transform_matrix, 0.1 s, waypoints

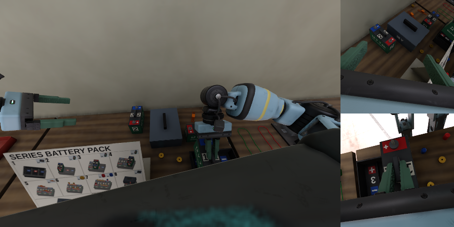R 244 -197 209, -62 9 -78, 13 99 1, 12. L 447 258 336, 36 -74 -57, -90 -43 0, 110. Base. Camera 124 -18 613, 64 -14 -75, -22 -98 0
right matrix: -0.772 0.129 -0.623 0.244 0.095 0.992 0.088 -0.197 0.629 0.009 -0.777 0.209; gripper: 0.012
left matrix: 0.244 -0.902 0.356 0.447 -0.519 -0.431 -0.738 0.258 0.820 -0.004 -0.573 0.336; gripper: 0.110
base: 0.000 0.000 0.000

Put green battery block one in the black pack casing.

right matrix: -0.769 0.130 -0.626 0.240 0.096 0.991 0.088 -0.197 0.633 0.008 -0.774 0.203; gripper: 0.000
left matrix: 0.243 -0.902 0.356 0.446 -0.518 -0.431 -0.739 0.259 0.820 -0.005 -0.572 0.337
